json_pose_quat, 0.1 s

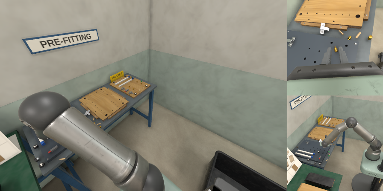R 620 11 45, 36 -62 -70, -92 -35 -16, 21. Base. Camera -14 84 674, 49 -60 -63, -78 -63 0
{"arm": {"position": [0.620, 0.011, 0.045], "rotation": [0.156, 0.741, -0.548, 0.354], "gripper": 0.021}, "base": [0.000, 0.000, 0.000]}

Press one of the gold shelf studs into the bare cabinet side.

{"arm": {"position": [0.619, 0.014, 0.041], "rotation": [0.217, 0.769, -0.458, 0.390]}}
